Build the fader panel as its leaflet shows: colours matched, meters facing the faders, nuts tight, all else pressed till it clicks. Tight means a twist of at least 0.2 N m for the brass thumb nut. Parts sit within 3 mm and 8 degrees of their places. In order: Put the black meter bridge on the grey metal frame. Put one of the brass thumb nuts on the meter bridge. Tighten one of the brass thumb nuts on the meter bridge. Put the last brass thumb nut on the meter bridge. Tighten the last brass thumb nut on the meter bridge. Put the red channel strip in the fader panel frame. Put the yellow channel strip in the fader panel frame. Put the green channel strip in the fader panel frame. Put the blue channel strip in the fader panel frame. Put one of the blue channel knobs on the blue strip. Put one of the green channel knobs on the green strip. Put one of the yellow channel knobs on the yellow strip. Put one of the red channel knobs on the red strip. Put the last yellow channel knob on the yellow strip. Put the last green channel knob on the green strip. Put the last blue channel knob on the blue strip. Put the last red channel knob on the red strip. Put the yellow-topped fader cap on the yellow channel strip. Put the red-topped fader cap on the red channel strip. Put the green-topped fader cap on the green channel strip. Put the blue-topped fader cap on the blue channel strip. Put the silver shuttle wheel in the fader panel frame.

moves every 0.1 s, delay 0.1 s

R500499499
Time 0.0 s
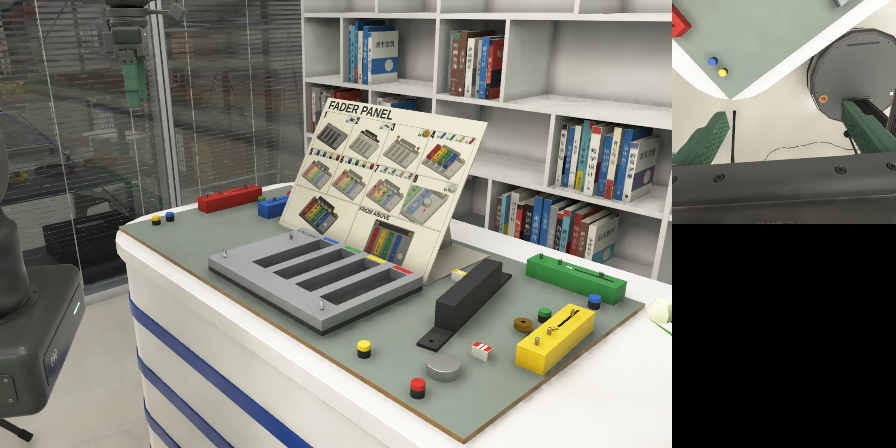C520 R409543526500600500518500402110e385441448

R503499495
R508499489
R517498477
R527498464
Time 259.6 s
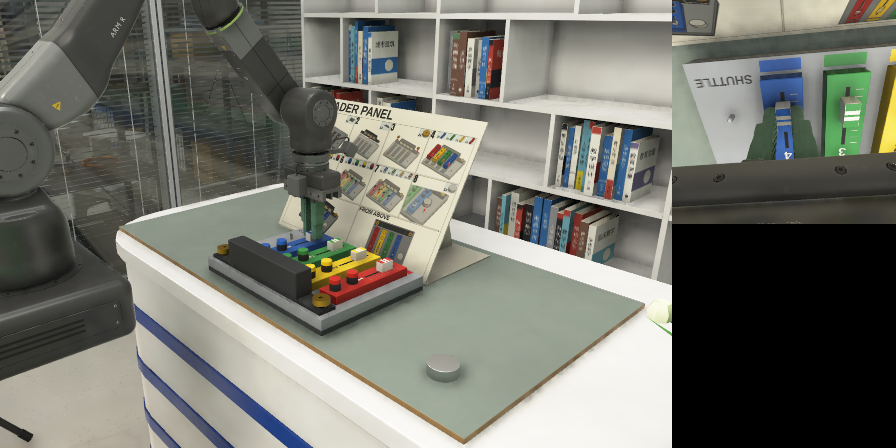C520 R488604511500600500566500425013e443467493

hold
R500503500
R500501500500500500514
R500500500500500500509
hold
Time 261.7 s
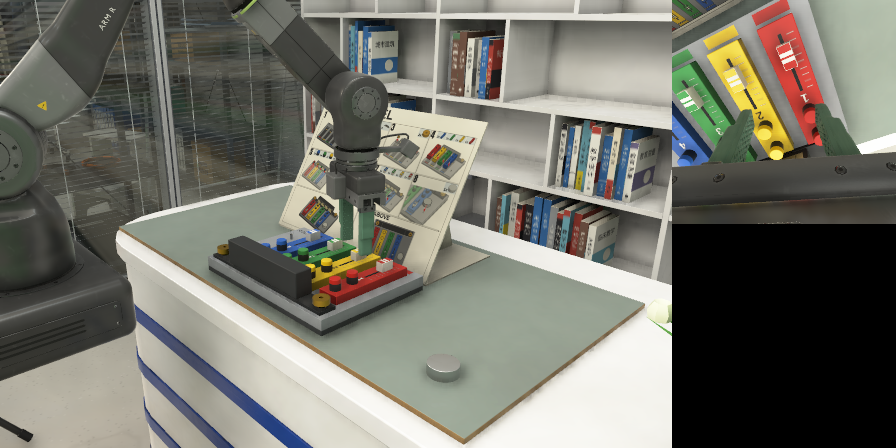C520 R508594469499600501536501407059e452462467

R527501442499514499500
R527501442500514500500
R527501442500514500500
R526502443499514499500
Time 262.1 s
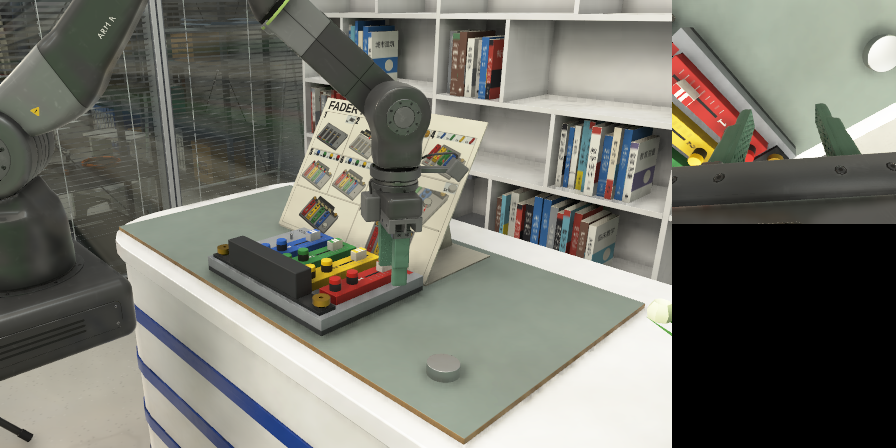C520 R521595444499600501515501401059e460466453

R524505446499513499500
R521511452499511499500
R514522470499507500500
R506529487500504500500
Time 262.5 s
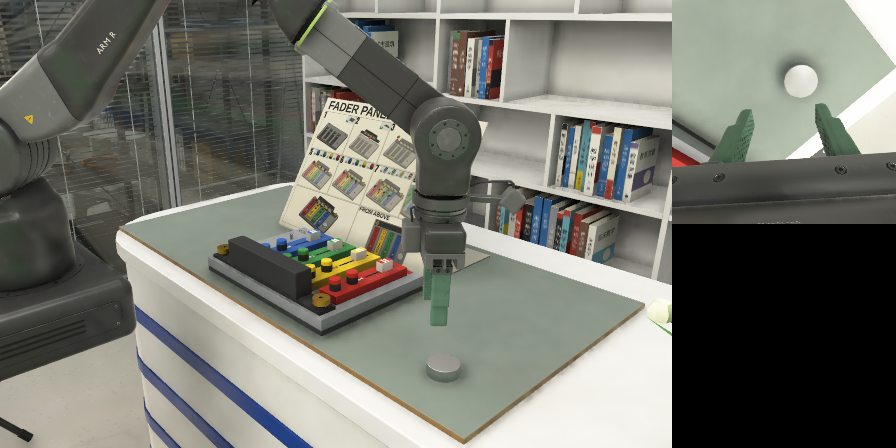C520 R532598421500600500496500400059e468474440

R501527497
R499519500
R499509501
hold
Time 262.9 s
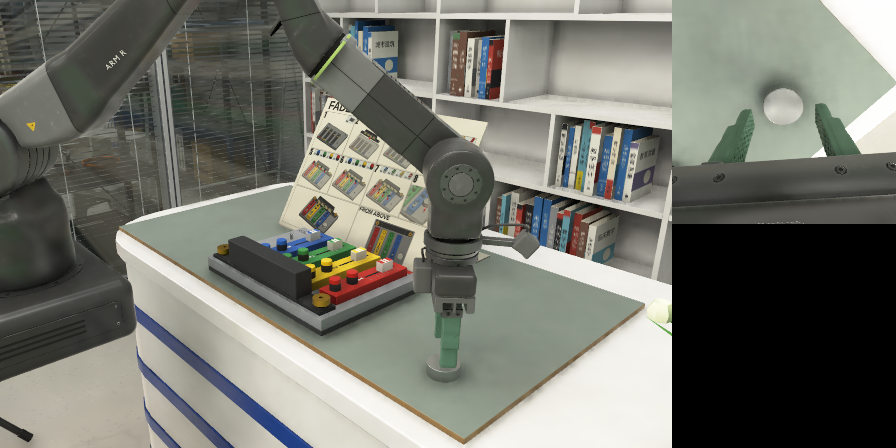C520 R533609417499600500492500400059e474482438

hold
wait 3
R498499501
hold
hold
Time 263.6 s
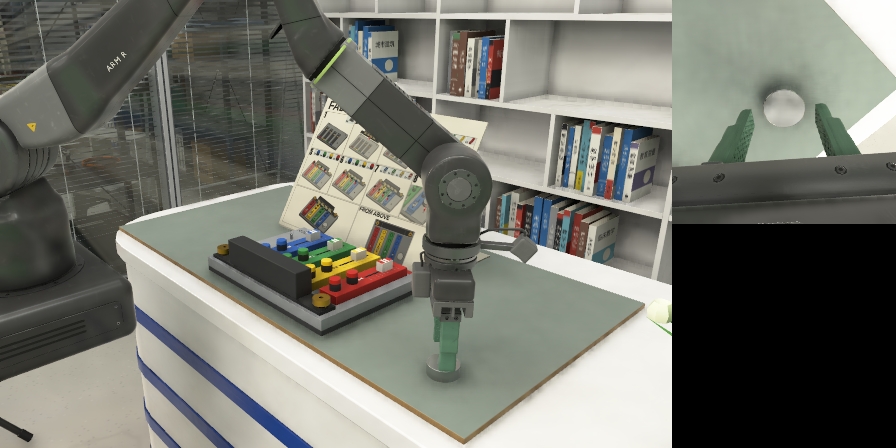C520 R533610417500600500493500400059e474482438

hold
R499505500
R499511500499499499500
R499514500
R499512500
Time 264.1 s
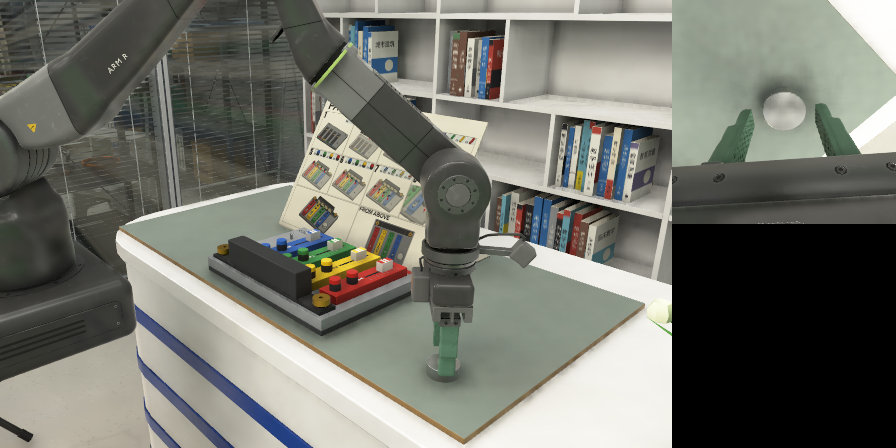C520 R533612417500600500493500400059e475484438

R499507500
R499501500500500500460
R499499500500500500460
R499499500500500500460
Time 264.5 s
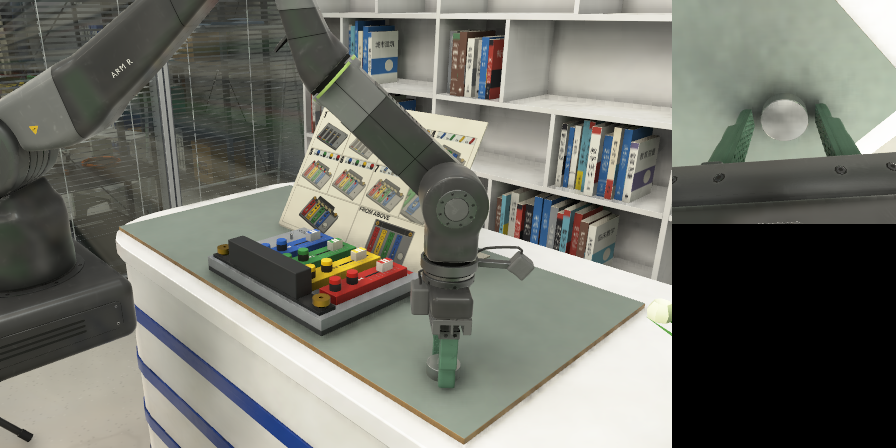C520 R533616417500600499493499400059e477486438

hold
R499499500500500500460
R499499500500500500490
R499498500500500500490
R499491500500500500490
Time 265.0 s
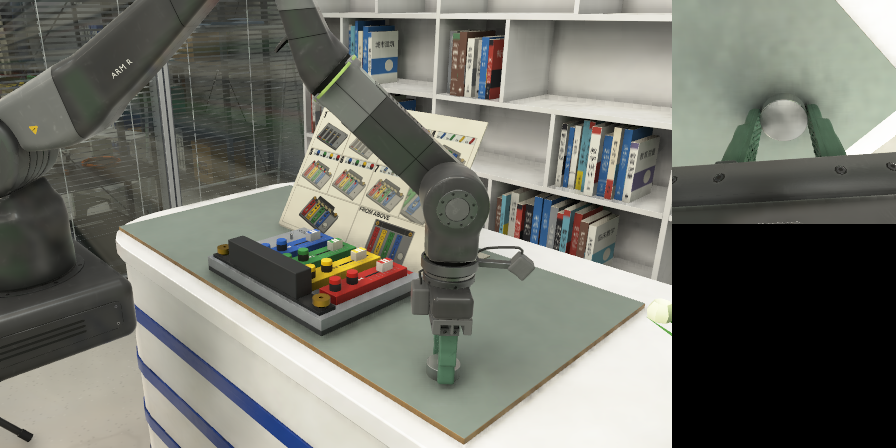C520 R533616417500600499493499400043e477486438

R498481501
R497469503
R495460508500501500500
R489458518500502500500
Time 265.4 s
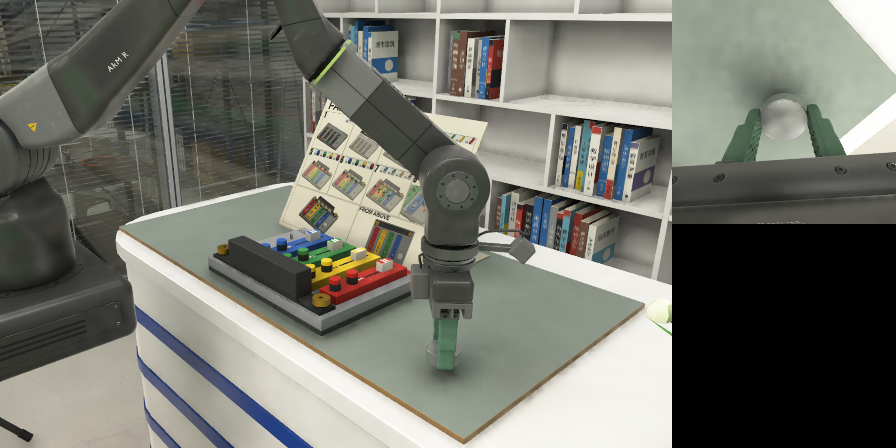C520 R533606418500600499493499400043e471478439

R483462528500502500500
R477473541500503500500
R472484551500504500500
R469493556500504500500
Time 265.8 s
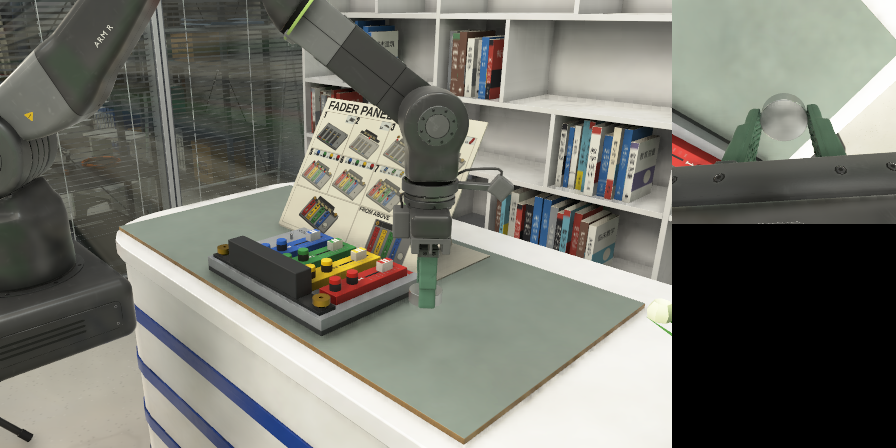C520 R527593430500600499490499401043e463468445

R467497558501504500500
R467499559501504500500
R467499559501504501500
R467499559501504501500
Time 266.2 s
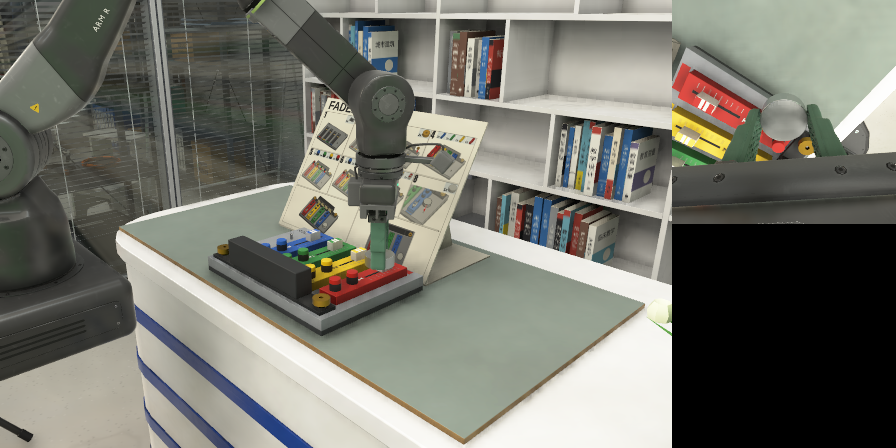C520 R513591455501600499484499401043e453461459

R467499559501505500500
R467500559500505500500
R467500559500504500500
R467499559501504500500
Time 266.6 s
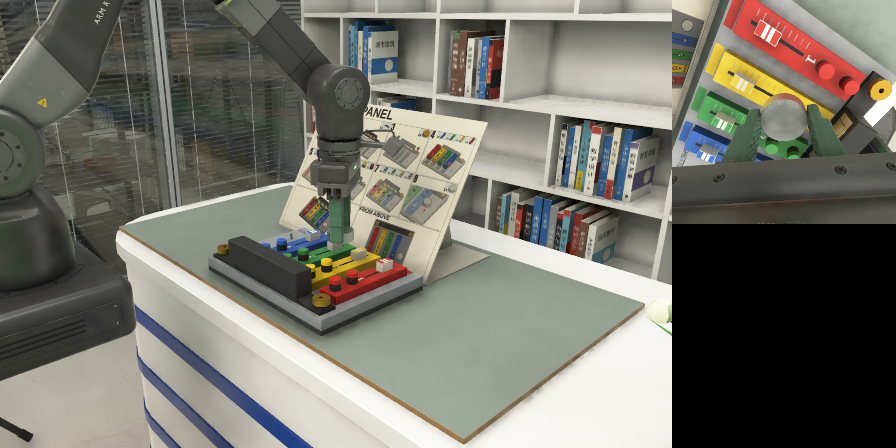C520 R497592484500600499476499403043e442458476

R467499559501504500500
R468500559501504500500
R470504557501504501500
R476515545501504501500
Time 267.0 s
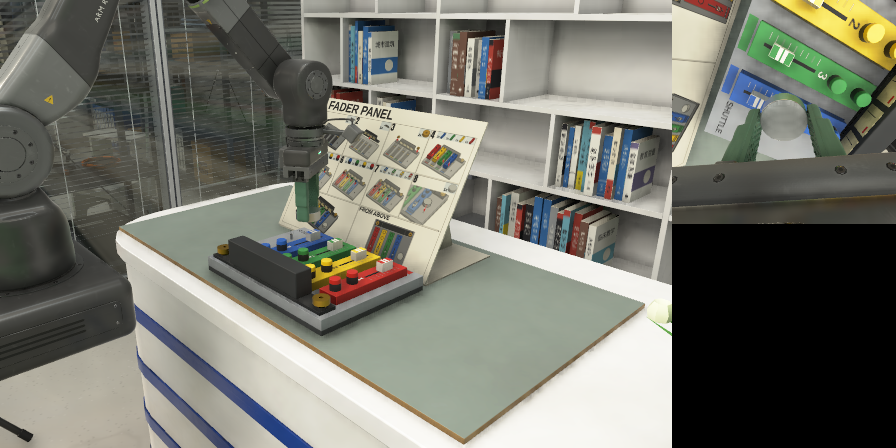C520 R485591506501600499471499404043e435458485

R484526530
R492528515501501500500
R497521504
R499510499
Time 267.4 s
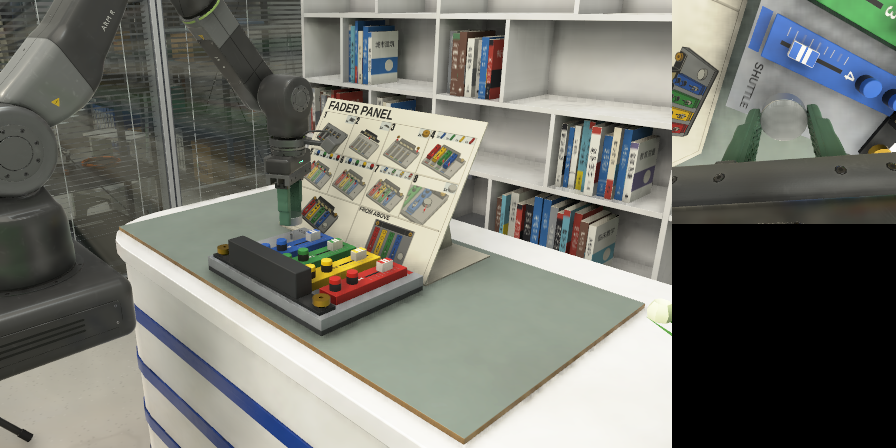C520 R477601521500600499467499405043e434464497

R500503499
hold
hold
hold
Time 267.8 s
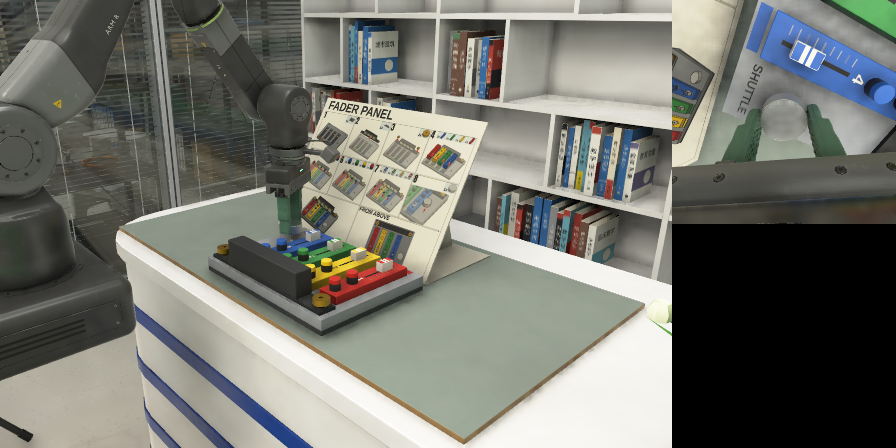C520 R477604521500600500467500405043e435465498

hold
hold
R500499499
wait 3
R499500499
R500502498
R500504498
R500505499
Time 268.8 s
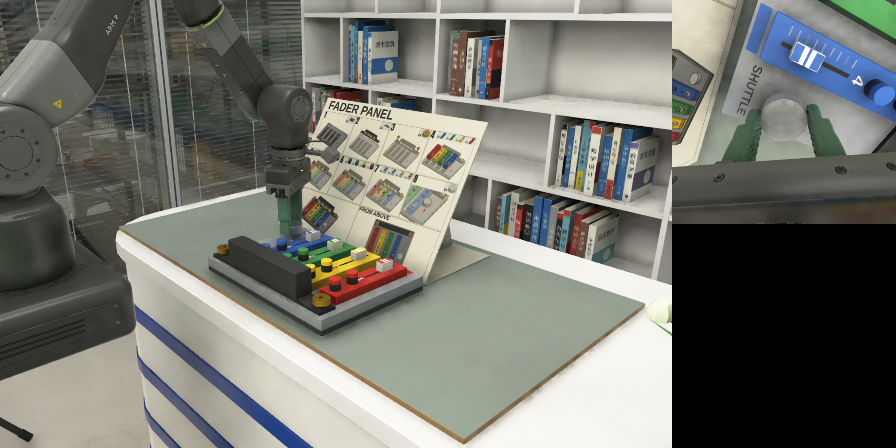C520 R477604520500600500467500405043e436466498

R499505499
R499504499
R500505499
R500505499
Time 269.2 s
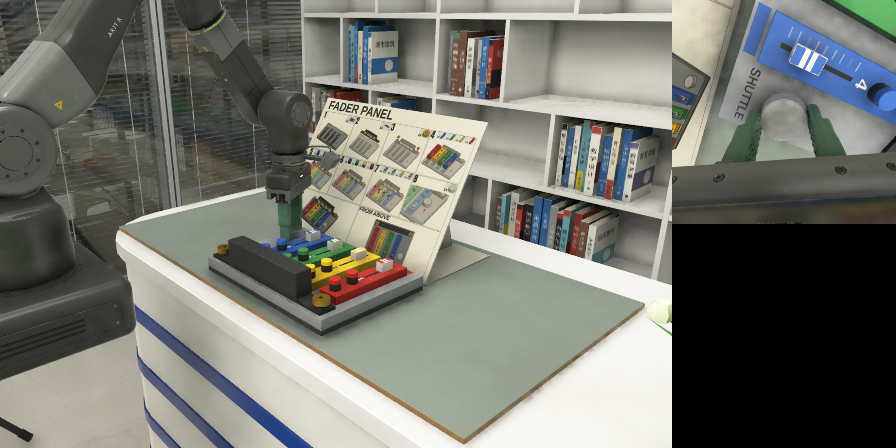C520 R477607520500600500467500405043e437467499

R499505499
R499505499
R500505499
hold
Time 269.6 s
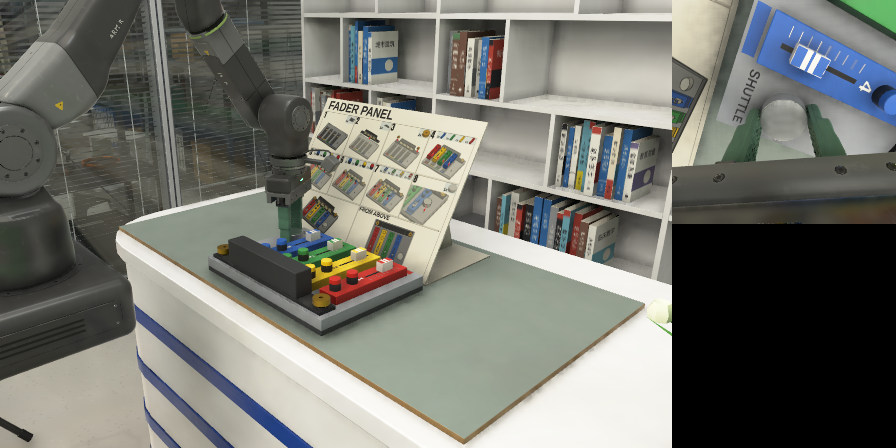C520 R477608520500600500467500405043e438468500

hold
R500503498
R500501499500500500515
R500500499500500500508
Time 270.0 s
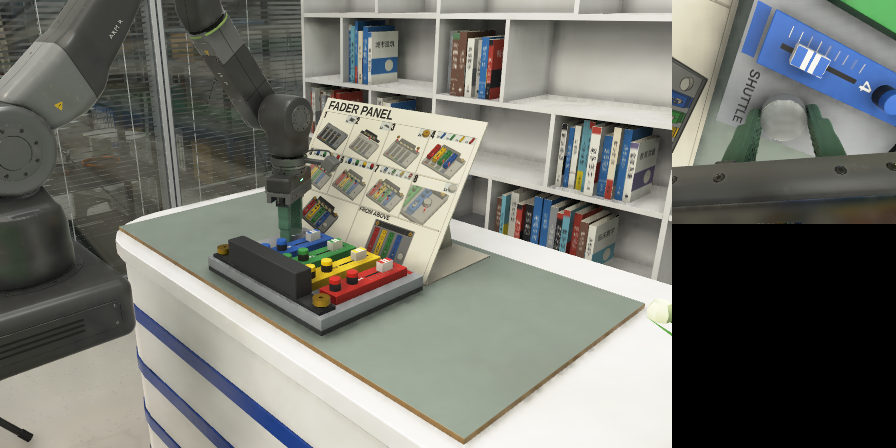C520 R477608520500600500467500405043e438468500

hold
hold
hold
R499499499
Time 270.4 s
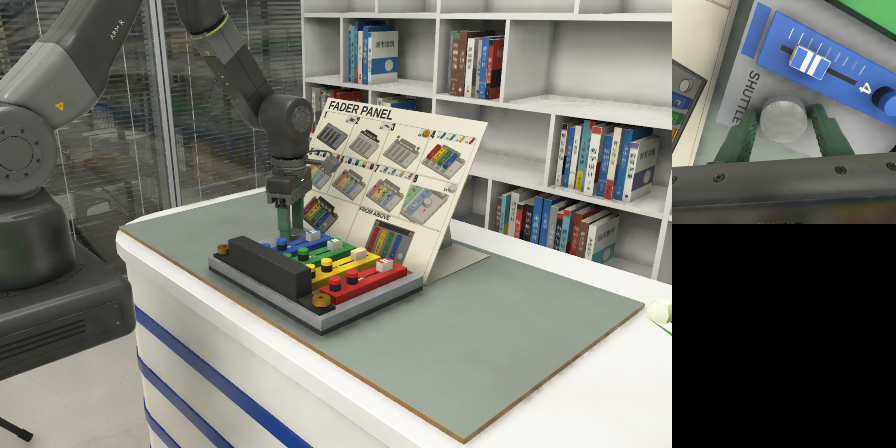C520 R478608520500600500467500405051e438469500

R499498499
R499491499
R499480499
R498465496
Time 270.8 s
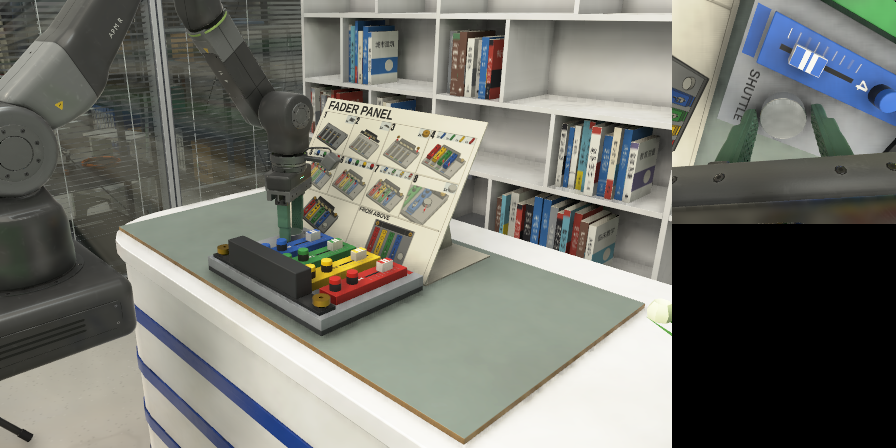C520 R478606520500600500467500405051e437467500

R496453492
R494443486
R492438481500500500540
R490438478500500500540
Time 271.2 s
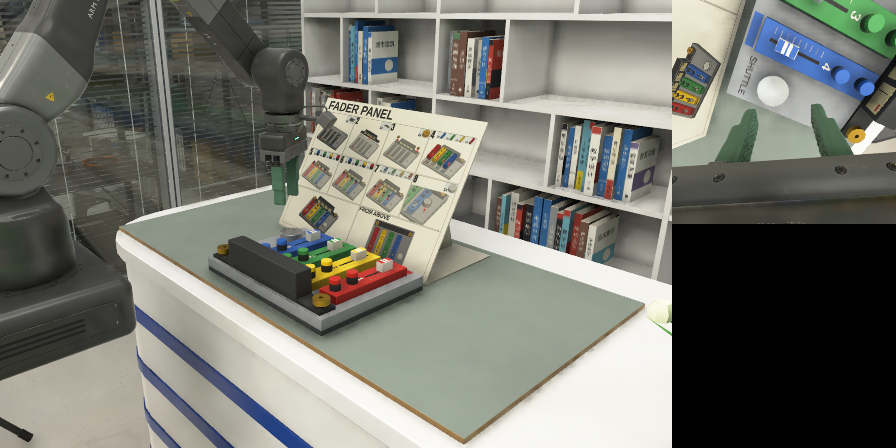C520 R475581515500600500467500405051e424452483

R490444480500500500540
R493459486499500500540
R496475491499500501527
R499488496
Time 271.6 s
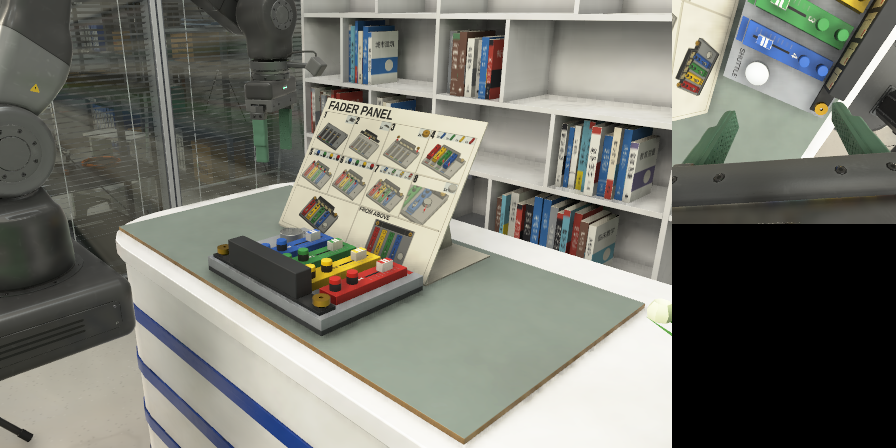C520 R472562508500600500468500405091e413444471

hold
hold
hold
R499500499
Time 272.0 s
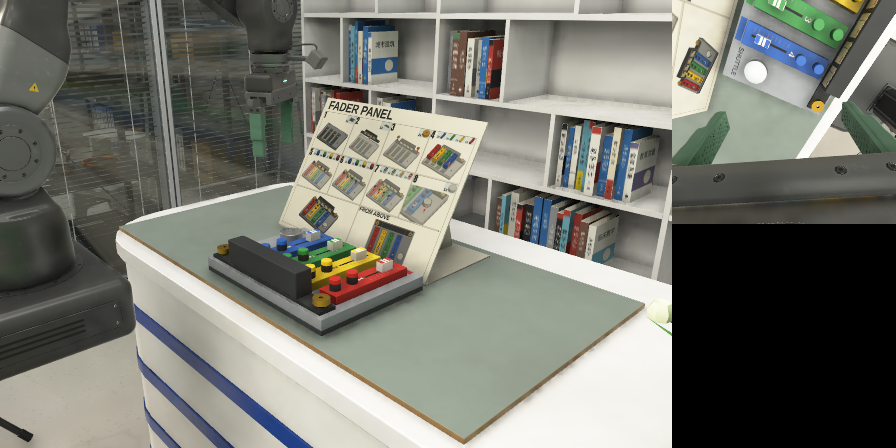C520 R472562508500600500468500405110e412443470

hold
hold
hold
hold
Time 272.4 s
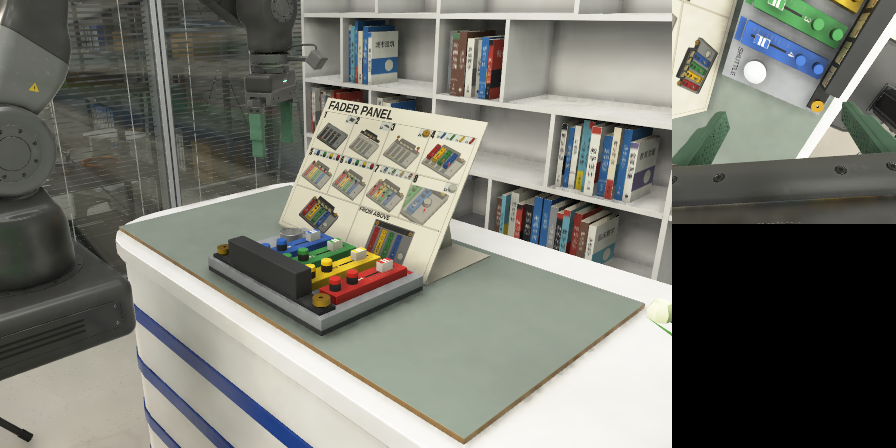C520 R472562508500600500467500405110e412443470

hold
hold
hold
hold
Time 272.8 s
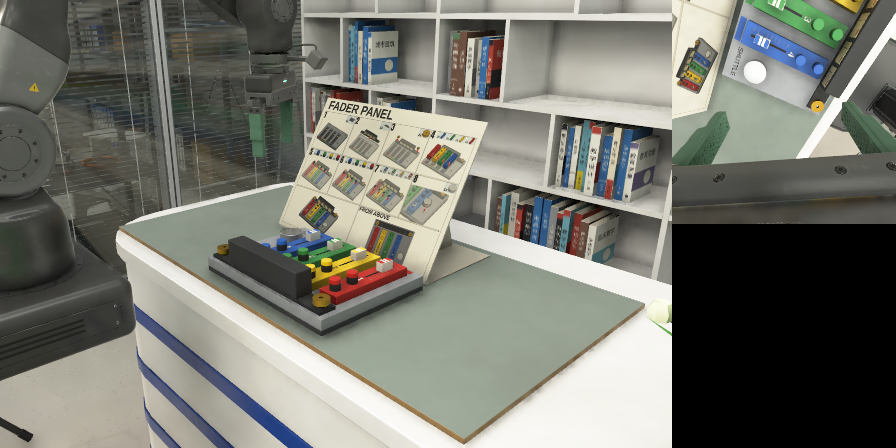C520 R472562508500600500467500405110e412443470

done
